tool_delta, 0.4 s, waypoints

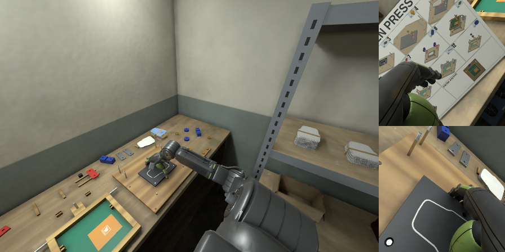R -172 596 508, 0 100 0, -82 0 57, 96, tips 17 -24 116, 21 120 114, 4 119 116, -13 118 115, -28 113 96. L -460 449 -199, 1 100 0, 49 0 -87, 96, tips 15 12 123, 21 -106 124, 4 -106 125, -13 -107 122, -28 -104 102. Base. Head -54 31. Camera 1418, 0 52 85, 100 0 0

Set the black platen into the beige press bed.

R500500500t498514506i501496502m500495502r501492504 L500499500500500500500 B500500500
